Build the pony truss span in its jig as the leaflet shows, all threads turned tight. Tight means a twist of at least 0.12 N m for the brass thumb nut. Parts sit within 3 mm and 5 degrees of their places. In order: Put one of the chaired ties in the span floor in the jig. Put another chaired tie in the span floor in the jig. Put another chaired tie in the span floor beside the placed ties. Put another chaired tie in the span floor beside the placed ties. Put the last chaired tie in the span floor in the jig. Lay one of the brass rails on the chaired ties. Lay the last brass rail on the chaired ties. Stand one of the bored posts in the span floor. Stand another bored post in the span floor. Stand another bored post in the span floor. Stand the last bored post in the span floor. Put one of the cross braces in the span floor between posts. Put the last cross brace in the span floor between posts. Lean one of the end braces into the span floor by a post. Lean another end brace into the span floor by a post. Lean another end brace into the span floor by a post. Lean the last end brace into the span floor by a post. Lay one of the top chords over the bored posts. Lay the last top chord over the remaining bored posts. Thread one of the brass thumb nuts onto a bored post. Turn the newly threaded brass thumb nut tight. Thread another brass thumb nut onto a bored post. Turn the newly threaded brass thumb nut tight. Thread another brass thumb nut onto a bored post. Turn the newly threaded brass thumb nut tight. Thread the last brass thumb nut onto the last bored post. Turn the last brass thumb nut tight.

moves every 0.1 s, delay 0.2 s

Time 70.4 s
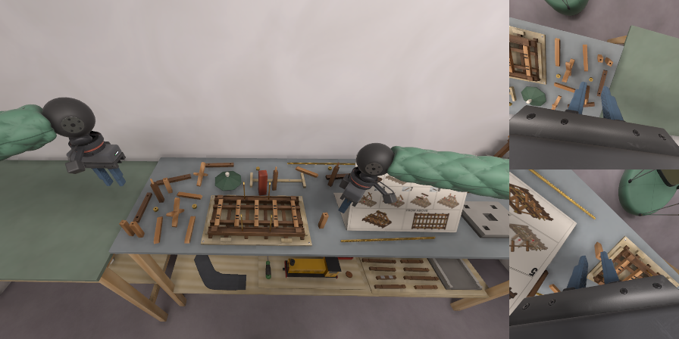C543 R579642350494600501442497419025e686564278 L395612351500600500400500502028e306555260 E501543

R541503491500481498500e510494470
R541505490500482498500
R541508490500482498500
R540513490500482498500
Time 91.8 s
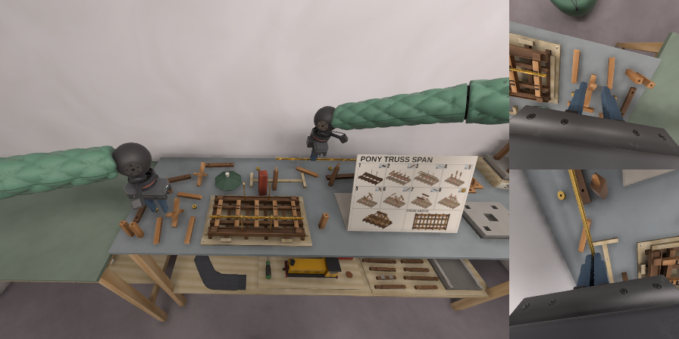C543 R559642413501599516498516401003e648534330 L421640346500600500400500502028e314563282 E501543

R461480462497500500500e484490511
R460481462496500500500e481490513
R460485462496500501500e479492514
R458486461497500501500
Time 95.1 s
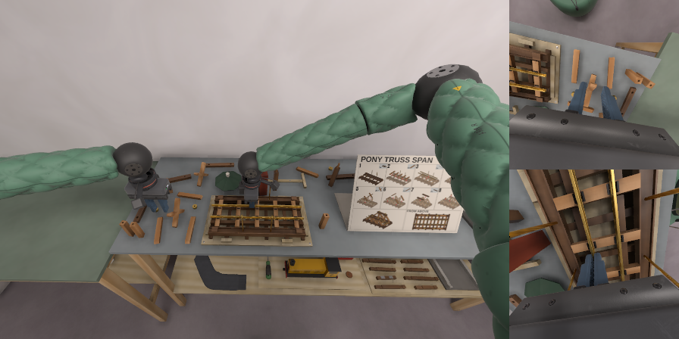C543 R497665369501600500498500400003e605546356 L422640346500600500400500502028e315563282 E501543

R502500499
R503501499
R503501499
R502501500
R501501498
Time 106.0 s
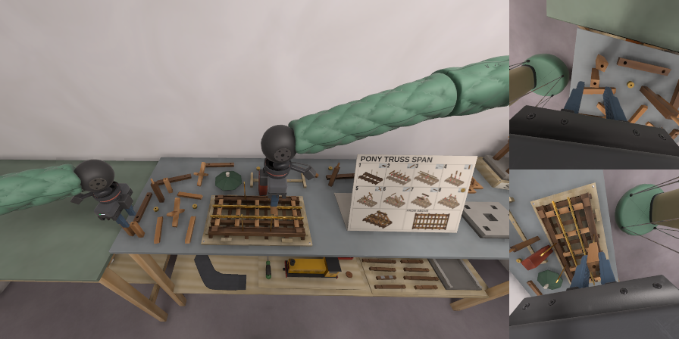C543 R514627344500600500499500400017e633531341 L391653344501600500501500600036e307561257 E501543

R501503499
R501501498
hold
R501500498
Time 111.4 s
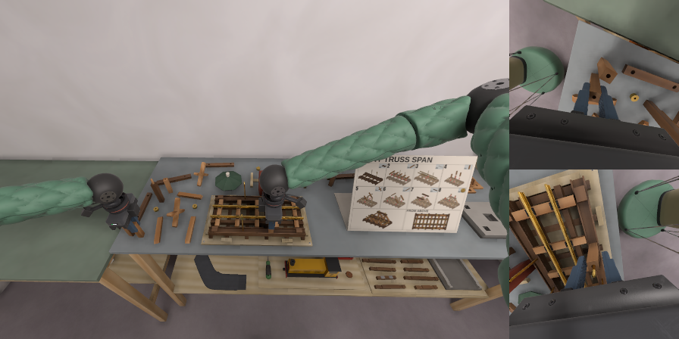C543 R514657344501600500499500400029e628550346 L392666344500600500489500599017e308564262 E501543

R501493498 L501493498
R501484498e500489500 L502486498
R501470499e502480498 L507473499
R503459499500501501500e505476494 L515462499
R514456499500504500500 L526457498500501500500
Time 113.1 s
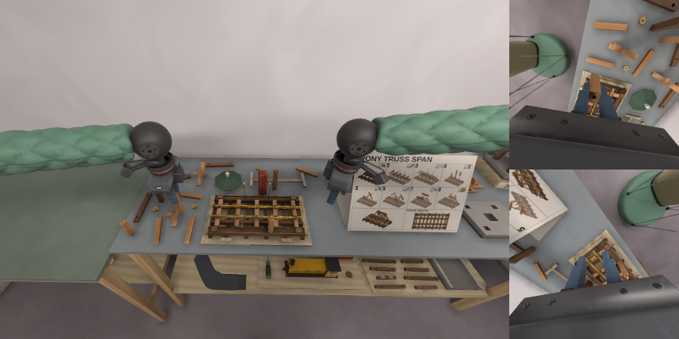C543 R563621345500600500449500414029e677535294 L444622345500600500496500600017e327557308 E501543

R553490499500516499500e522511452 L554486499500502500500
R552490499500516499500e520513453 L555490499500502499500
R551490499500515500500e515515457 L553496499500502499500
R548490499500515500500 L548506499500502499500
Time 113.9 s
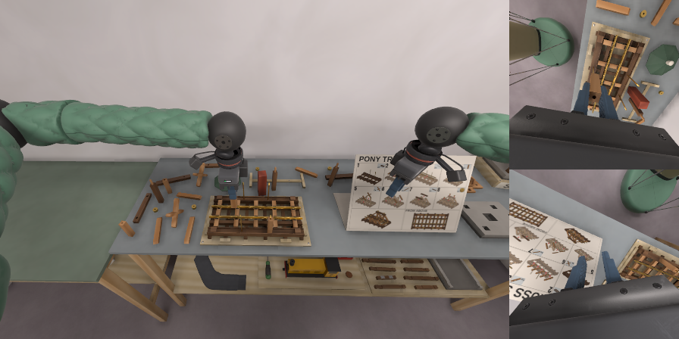C543 R605614345500600500417500445029e692547253 L486620345500600500501500600017e360559343 E501543

L498502499500501500500
hold
hold
hold
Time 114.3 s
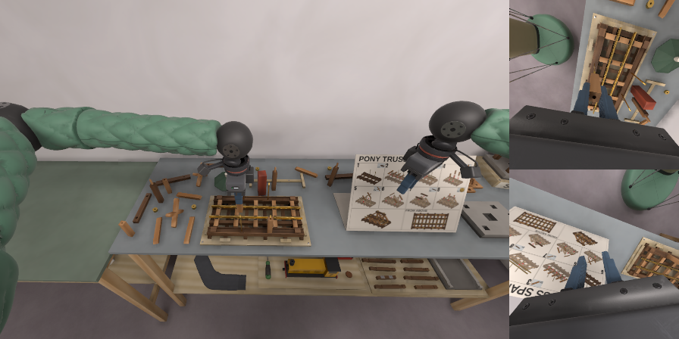C543 R608612346500600500415500448029e693547252 L487624345500600500502500600017e362561343 E501543

hold
R498498499 L497499499
R496497499
hold
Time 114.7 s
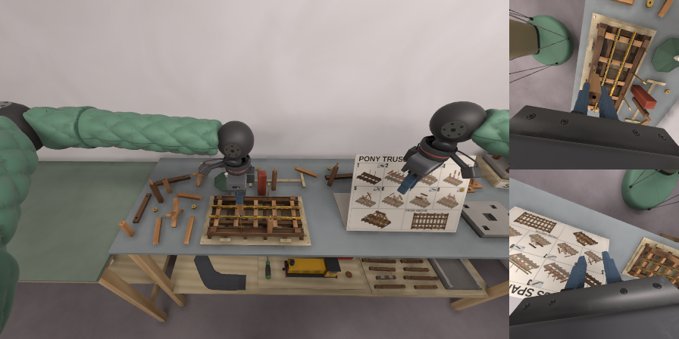C543 R608613346500600500415500448029e692547252 L487624345500600500502500600017e361561343 E501543

L498499499
hold
hold
L500505498
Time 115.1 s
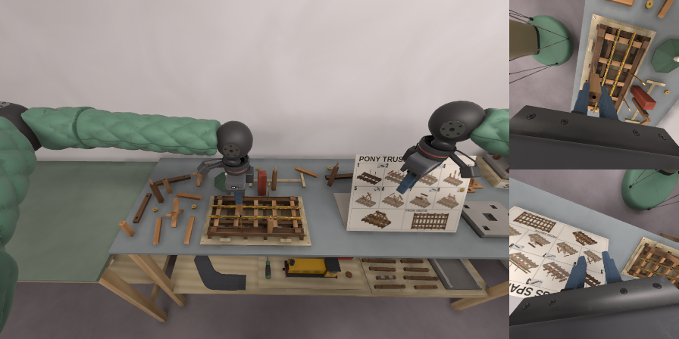C543 R608612346500600500415500448029e692547252 L487624345500600500502500600017e361561343 E501543

L499510498
L499511499
L499509499
L499506499
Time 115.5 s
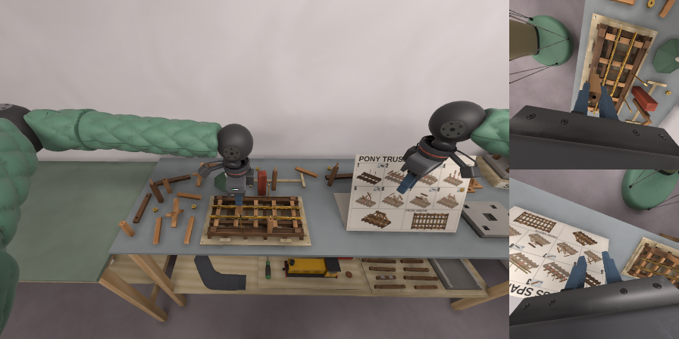C543 R608613346500600500415500448029e692547252 L487627345500600500502500600017e361563343 E501543

R499499498 L499503499
L499501499
hold
hold
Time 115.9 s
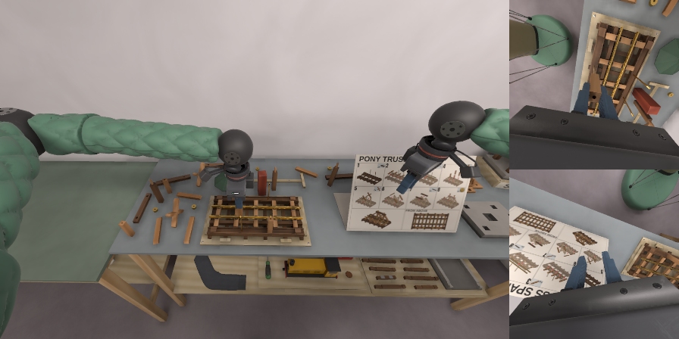C543 R608613345500600500415500448029e692547252 L487630345500600500502500600017e361565343 E501543

L499500498
L499501498
L499502499
L499502499
L499503498
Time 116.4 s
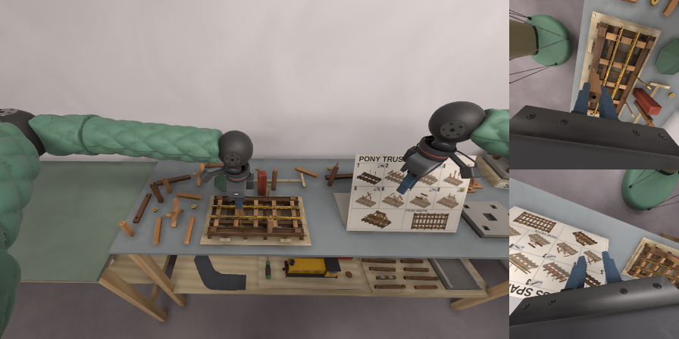C543 R608613345500600500415500448029e692547252 L487630345500600500502500600017e361565343 E501543

L499503498
hold
hold
hold
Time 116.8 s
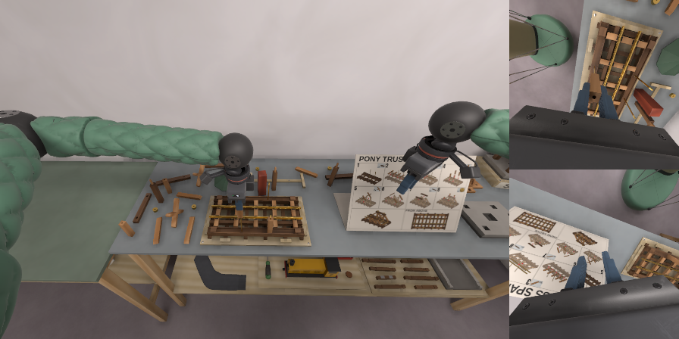C543 R608613345500600500415500448029e692547252 L487632345500600500502500600017e361566343 E501543

L499510499e504504502
L499522499
L499531499
L499534499
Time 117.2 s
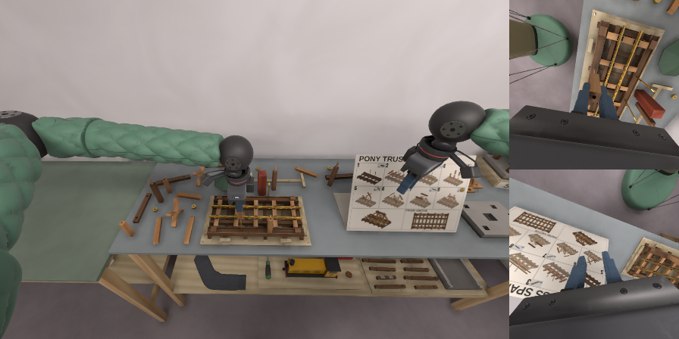C543 R608612345500600500415500448029e692547252 L487636345500600500502500600017e362567343 E501543

L499533499
L498528499
L499522499
L499514499
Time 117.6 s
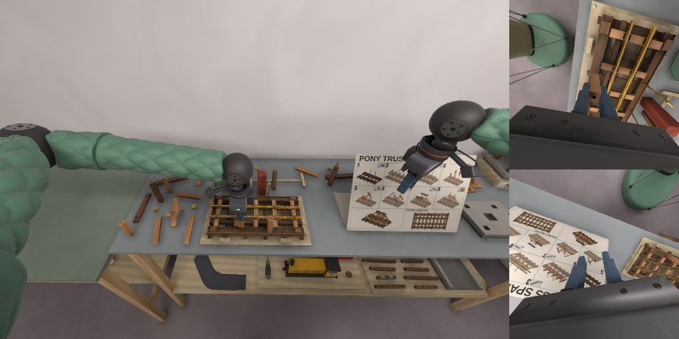C543 R608612345500600500415500448029e692547252 L487650345500600499502501600017e363576342 E501543

L499510498e503505501
R499498499 L499506498499500500500e503501502
L499503499
L499501500501500500500
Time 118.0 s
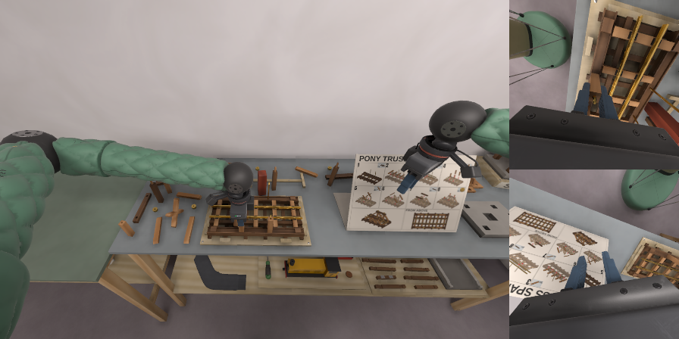C543 R608612345500600500415500448029e692547252 L487656345500600499502501600017e363578342 E501543

L499501500503500500500
L499502501503500500500
L499504500
L499506500500499500500
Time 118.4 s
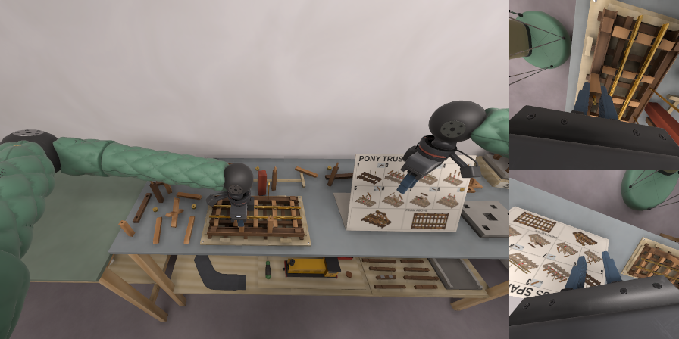C543 R608612346500600500415500448029e692547253 L487656345500600501502499600017e363578342 E501543

hold
L499506499500500500500
L499506499
hold
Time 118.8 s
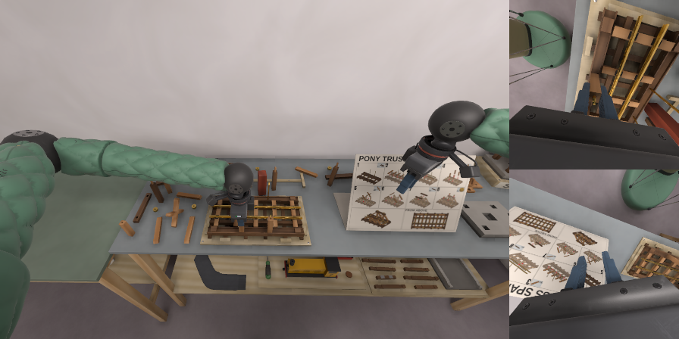C543 R608612346500600500415500448029e692547253 L487656345500600500502500600017e363578343 E501543

hold
L499502499
L499499499
hold
L499499500502500500500
L499499499
L499499498499500499500
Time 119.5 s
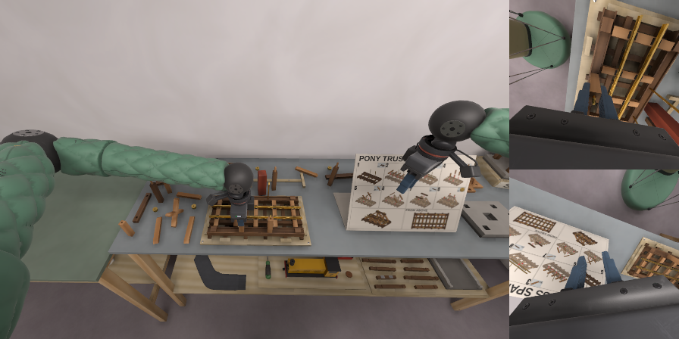C543 R608612346500600499415500448029e692547252 L487656345500600500502500600017e363578342 E501543

L499500498498500499500
L499500498497500500500
L499502498499500500500
L499504499501500500500
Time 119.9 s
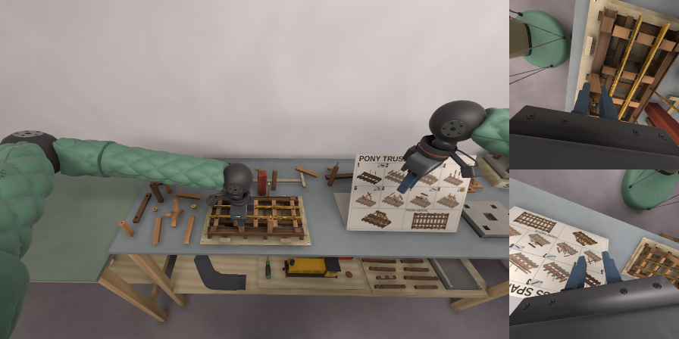C543 R608612346500600500415500448029e692547252 L487656345500600500501500600017e363578342 E501543

hold
hold
hold
hold
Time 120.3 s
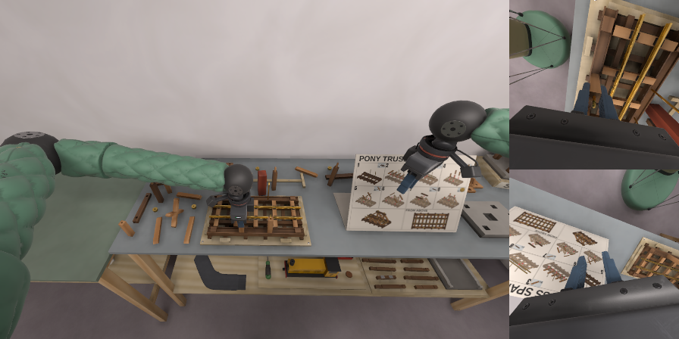C543 R608612346500600500415500448029e692547252 L487657345500600500501500600017e363579342 E501543

L499500499500500500513
hold
hold
hold
L499495499
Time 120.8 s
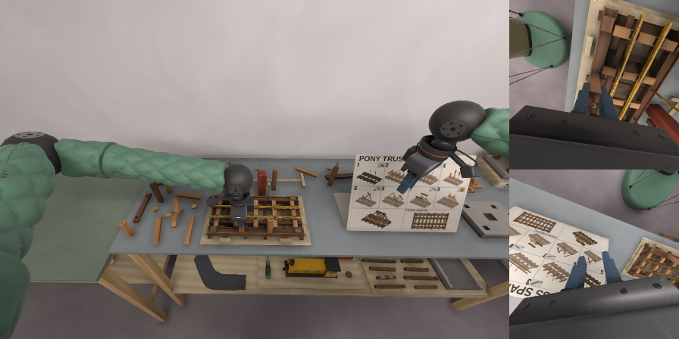C543 R608612346500600500415500448029e692547252 L487657345500600500501500600030e363579342 E501543

L499488499
L499478499
L499466499
L490462499501500500506e491478498
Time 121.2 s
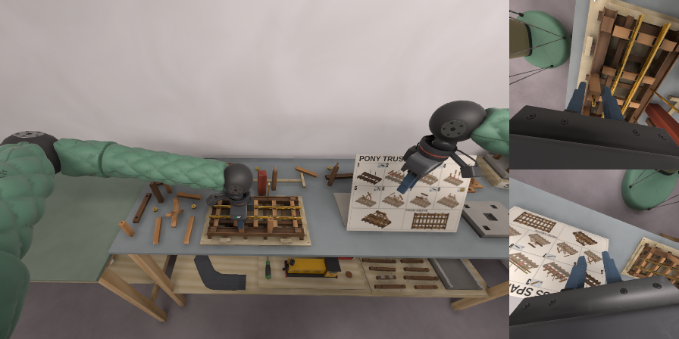C543 R608612345500600500415500448029e692547252 L487654345500600500502500600030e363577342 E501543

L476466499500501500500e477477488
L461473499500502500500e466480477
L451481499500503500500e459485468
L446488499500503500500e457488462
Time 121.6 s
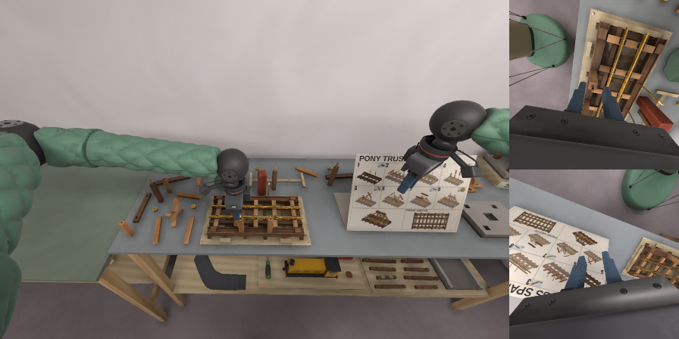C543 R608612345500600500415500448029e692547252 L480640345500600500503500600036e353567336 E501543

L444490500500503500500
L446494500500503500500
L445496500500503500500
L444498500500503500500
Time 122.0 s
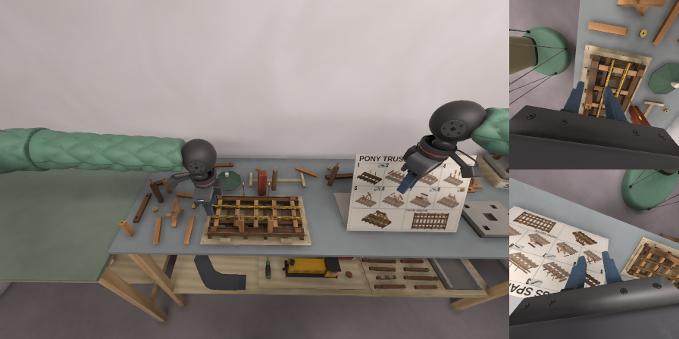C543 R608612346500600500415500447029e693547252 L459635345500600500507500600036e334563317 E501543

L443499500500503501500e466492450
L444501499500503501500
L443501500500503500500
L444503500500503500500
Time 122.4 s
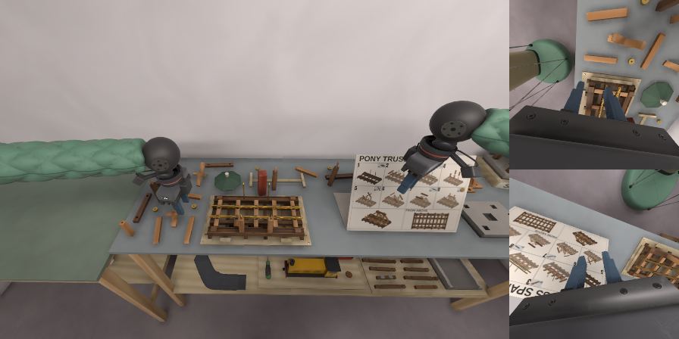C543 R608612346500600500415500448029e693547252 L436635346500600500512500599036e319560295 E501543

L444504500500503500500
L446506499500503500500
L445508500500503501500
L446511500500503501500
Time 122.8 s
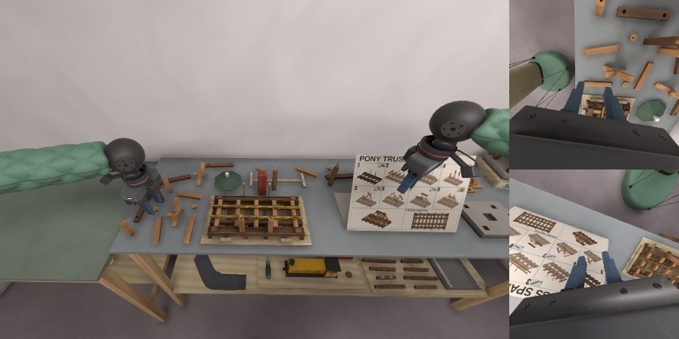C543 R609612346500600500415500448029e693547253 L412637346501600500516500599036e309560272 E501543

L447514500500503500500
L453518499501502500500
L460524499501502501500
L473524500
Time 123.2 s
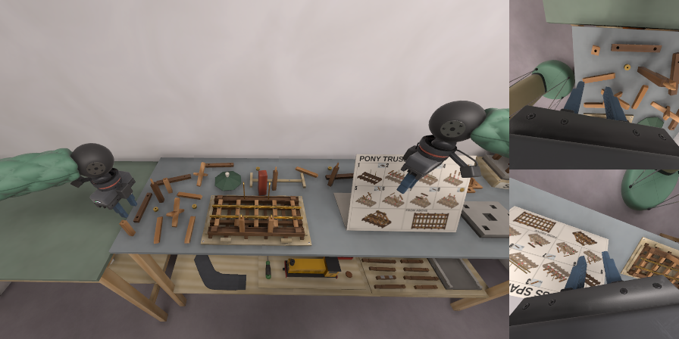C543 R609612346500600500415500448029e693547253 L390642346501600500520500598036e305559255 E501543

L487521500
L498512500500500500500
L501506499
hold
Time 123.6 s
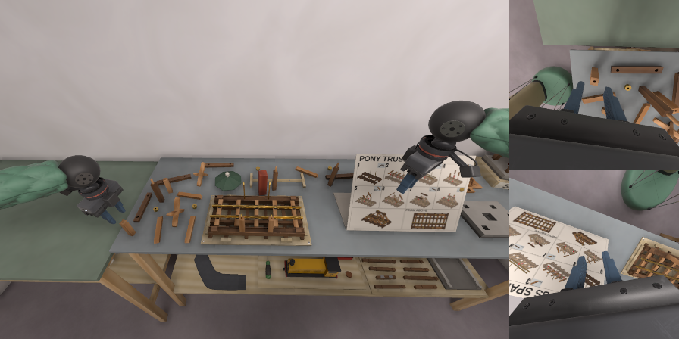C543 R609612346500600500415500448029e694547253 L380652347500600500522500598036e305560252 E501543

hold
hold
hold
hold
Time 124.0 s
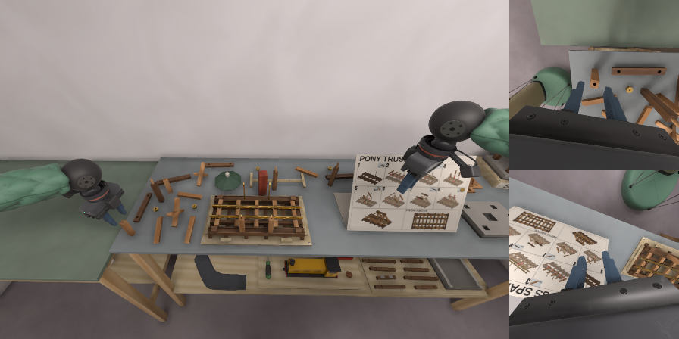C543 R609612346500600500415500448029e693547253 L380653346500600500522500598036e305560252 E501543

hold
hold
L502499500
hold
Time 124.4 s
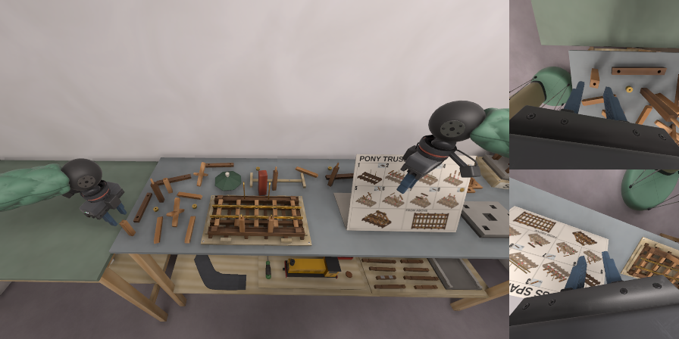C543 R609612346500600500415500448029e693547253 L380653347500600500522500598036e305560252 E501543

hold
hold
L501505499500498500500
L502512499500496500500
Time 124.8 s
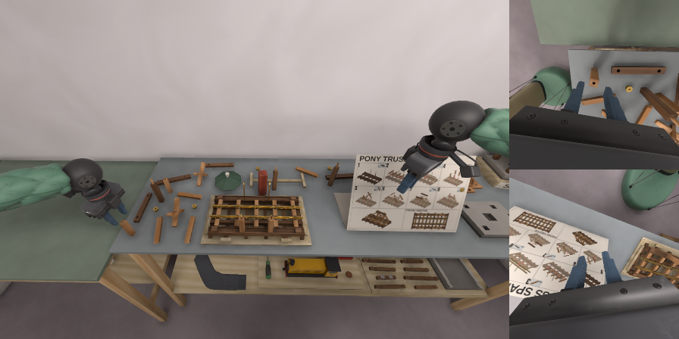C543 R609612346500600500415500448029e693547253 L381653347500600500522500598036e305560253 E501543

L502522499500496500500
L501528499e503504517
L500524499
L500513500
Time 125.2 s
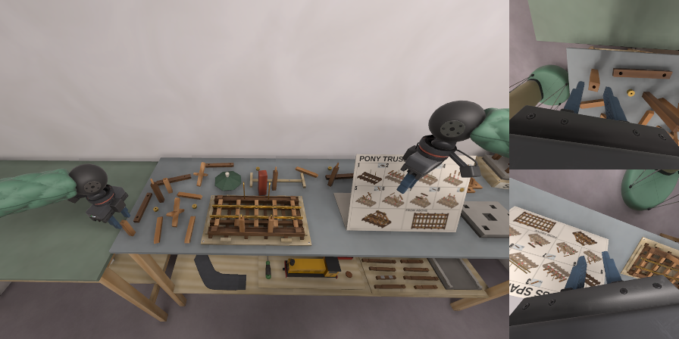C543 R609612346500600500415500448029e693547253 L382662347500600500517500599036e306561256 E501543

L500505498
hold
hold
L500499499500500500464
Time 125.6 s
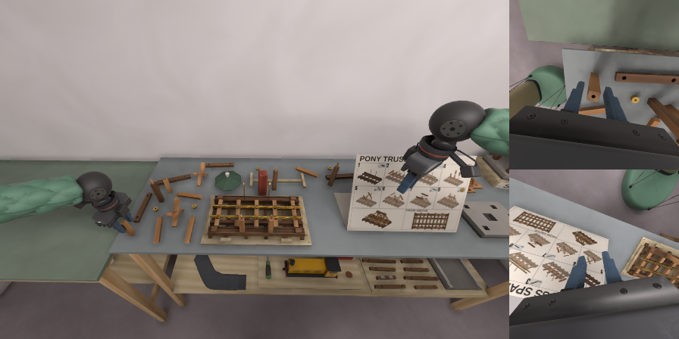C543 R609612346500600500415500448029e693547253 L382666347500600500517500598036e306562257 E501543

hold
hold
hold
hold
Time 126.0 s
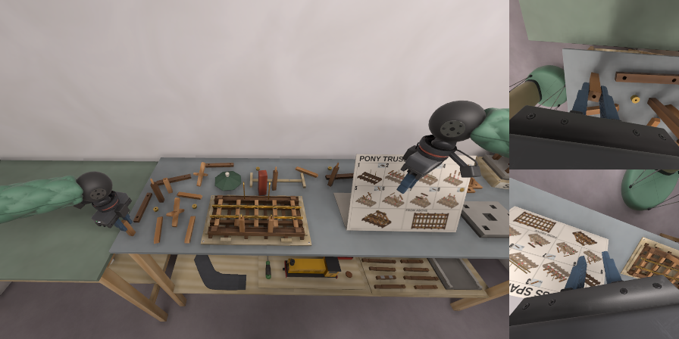C543 R609612346500600500415500448029e693547253 L382666347500600500517500598017e306562258 E501543

hold
L500493499
L501486499
L505473501
L512461503500499500500
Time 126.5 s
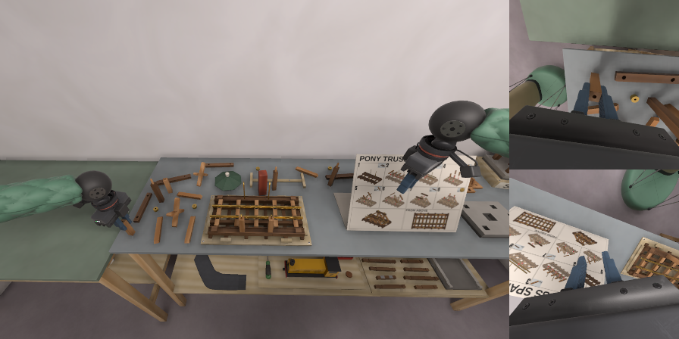C543 R609612346500600500415500448029e693547253 L382664347500600500517500598017e306561257 E501543

L522455506
L532455510500499500500
L540460512500498500500
L543465514e511495544
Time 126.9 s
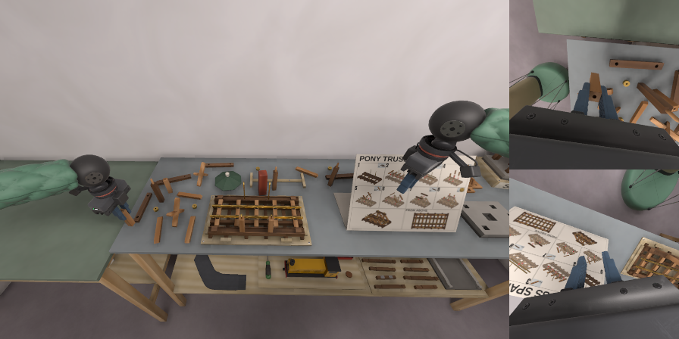C543 R609612346500600500415500448029e693547253 L390647350500600500516500599017e306560260 E501543

L546469514500498500500
L547471515500498500500
L548476514500498500500
L551476516500498500500
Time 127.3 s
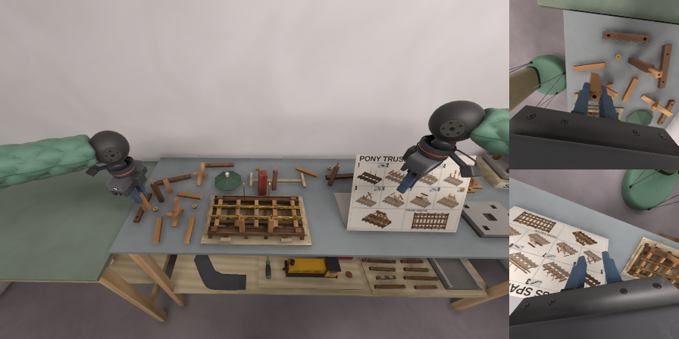C543 R609612346500600499415500448029e693547253 L408634356500600500513500599017e311558277 E501543

L551479516500498500500e526494557
Re499497506 L551481516500498499500
L551483516500498499500
L552483516500498500500
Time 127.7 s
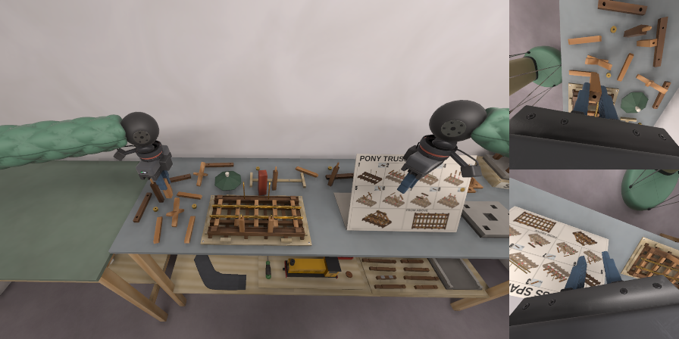C543 R609612346500600499415500448029e693547252 L430625363500600500510500599017e321555299 E501543

L552487516500498500500
L552487517501498499500
L553489517501498499500
L552492516500497500500
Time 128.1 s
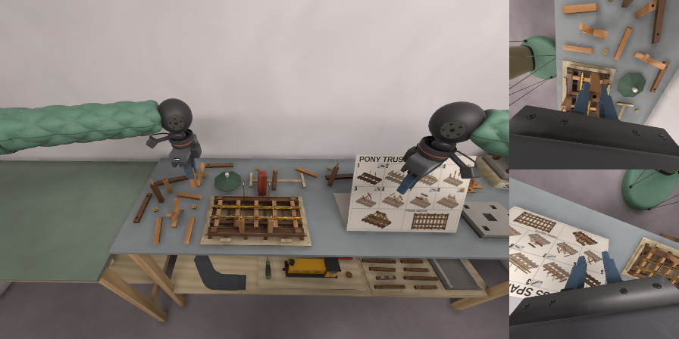C543 R608613346500600499415500448029e693548252 L452620370500600500507500600017e336554320 E501543

Re499498506 L552495516e547499543
L552498516500498499500e547500540
L548503516501498499500e546504535
L543509514501498499500e543507530
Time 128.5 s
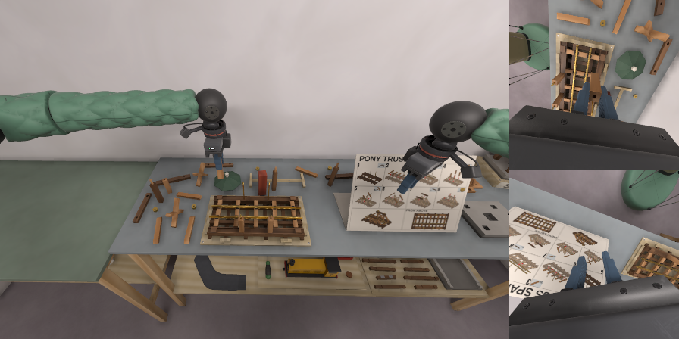C543 R608612345500600499415500448029e692547252 L474617378500600499504501600017e355553338 E501543

L529515508
L512513503
L501507500
L498502499
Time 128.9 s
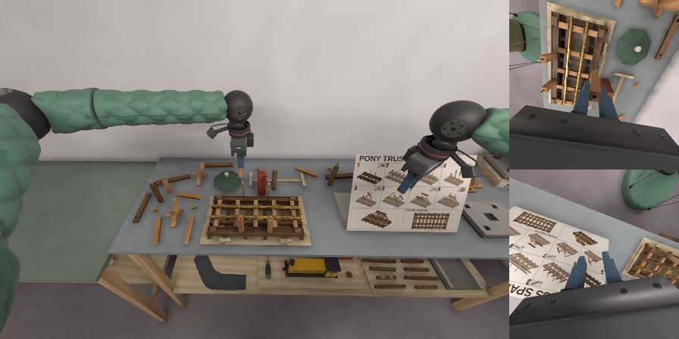C543 R608612345500600499415500448029e692547251 L487623382500600500502500600017e366556346 E501543

hold
hold
hold
hold
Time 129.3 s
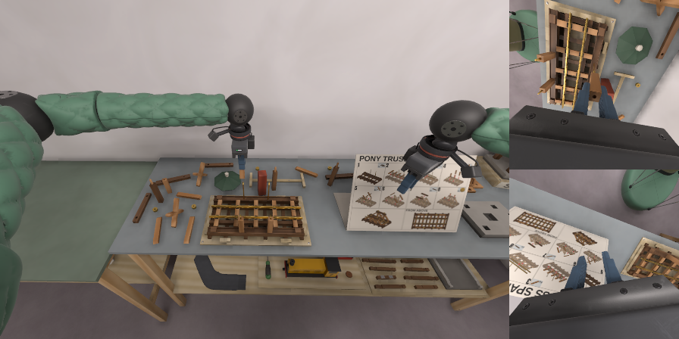C543 R608612345500600500415500447029e693547252 L488624382501600500502500600017e367556346 E501543

hold
L497498498
hold
hold
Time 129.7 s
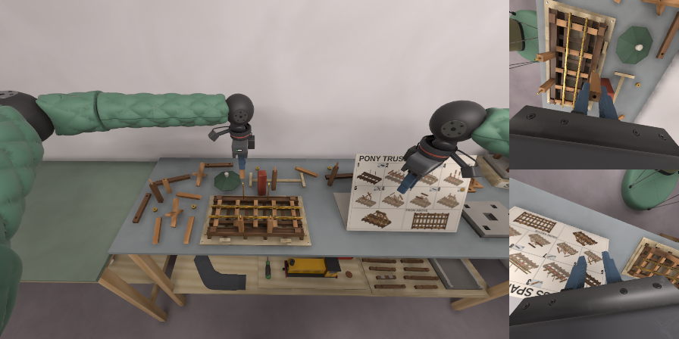C543 R608612345500600500415500448029e692547252 L487624382501600500502500600017e366556346 E501543

L499499499
hold
L500502499
L501507500
L500511500
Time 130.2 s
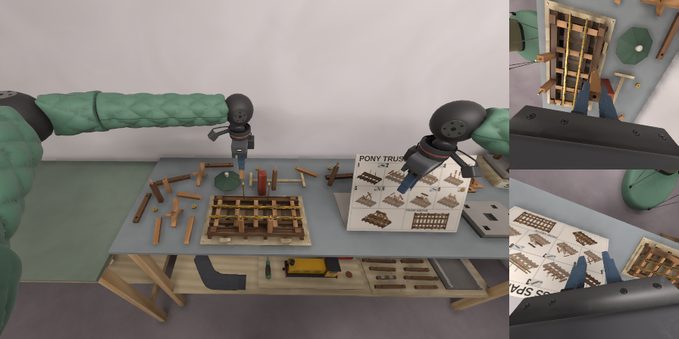C543 R608612345500600500415500448029e692547252 L487624382501600500502500600017e366557346 E501543

L499511499
L499508498
L499505499
L499502499
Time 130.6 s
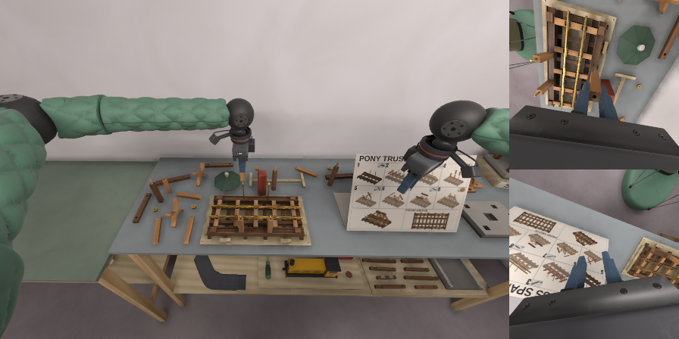C543 R608612345500600500415500448029e692547252 L488628382501600500502500600017e367559346 E501543

hold
L499499498
hold
L499499499
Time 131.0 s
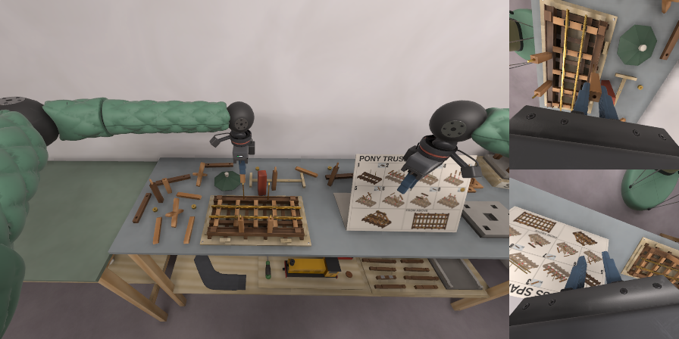C543 R608612345500600500415500448029e692547252 L488630382501600500502500600017e367560346 E501543

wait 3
L498500498
L498501498
L499502499
L499502499
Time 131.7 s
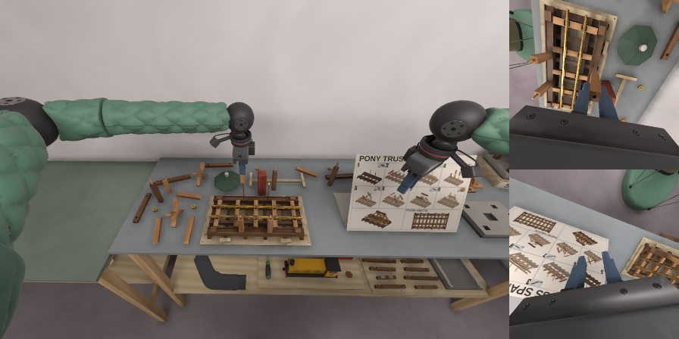C543 R608612345500600500415500448029e692547252 L488630382501600500502500600017e367560346 E501543

L499503499
hold
hold
hold
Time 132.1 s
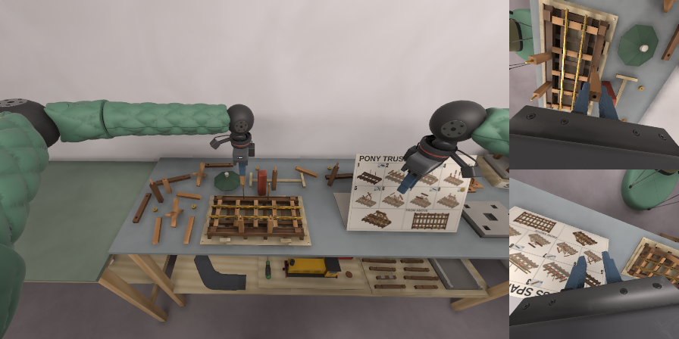C543 R608612345500600500415500448029e692547252 L488632382501600500502500600017e367561346 E501543

L499510499
L499522499e506510503
L499532498
L499534499
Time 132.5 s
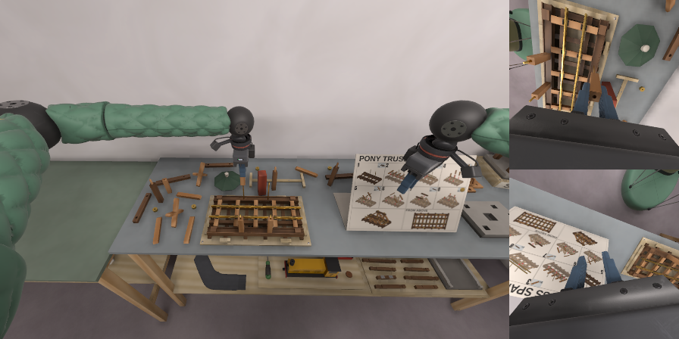C543 R608612345500600500415500448029e692547252 L488636382501600500502500600017e367563347 E501543

L499533499
L499527499
L499521498
L499515499
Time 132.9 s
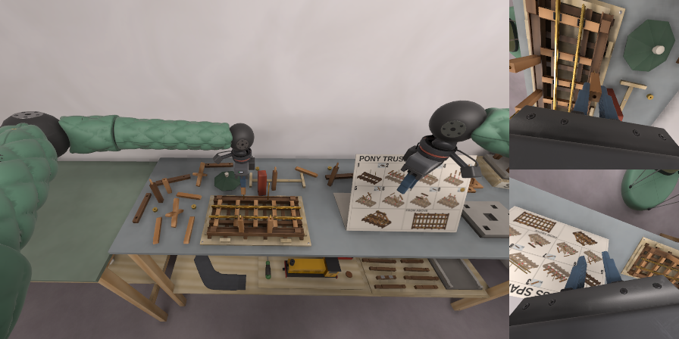C543 R608612345500600500415500448029e692547252 L488650382501600500502500600017e368570346 E501543

L499509500501499500500
L499506500502499500500
L499502499501500500500
L498500499499500500500
